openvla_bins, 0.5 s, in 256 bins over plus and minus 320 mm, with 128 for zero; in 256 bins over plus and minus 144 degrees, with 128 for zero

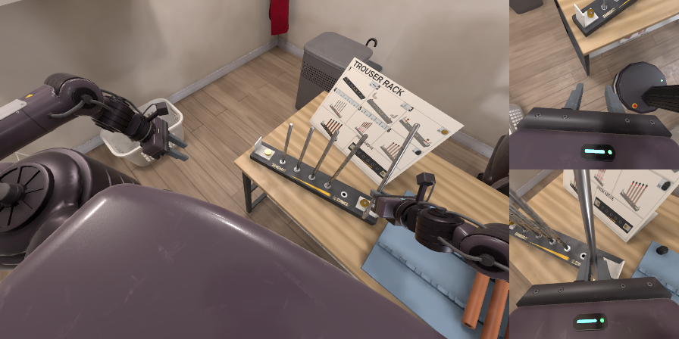R 369 73 584, 4 -22 98, 100 5 -3, 11. L -227 -59 619, 49 33 81, 24 84 -49, 41. Base. Head 31 60. Camera 698, 0 -50 -87

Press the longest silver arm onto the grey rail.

115 112 134 142 128 126 0 128 128 128 128 128 128 95 128 128 128 128 128
